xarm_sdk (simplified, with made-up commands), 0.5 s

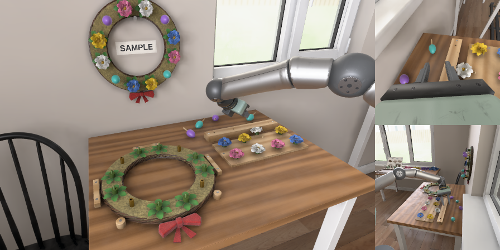R 691 -217 81, -21 -76 -61, -94 33 -8, 40. Base. Camera 483 645 454, 42 -79 -45, -88 -47 0
arm.set_servo_cartesian([690.6, -216.8, 80.6, -172.1, -52.1, -115.4])
arm.set_gripper_position(308)
base.move(0.0, 0.0, 0.0)

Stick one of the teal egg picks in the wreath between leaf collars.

arm.set_servo_cartesian([686.9, -304.7, 62.0, -179.2, -63.6, -107.3])
base.move(-0.1, -0.1, 0.0)
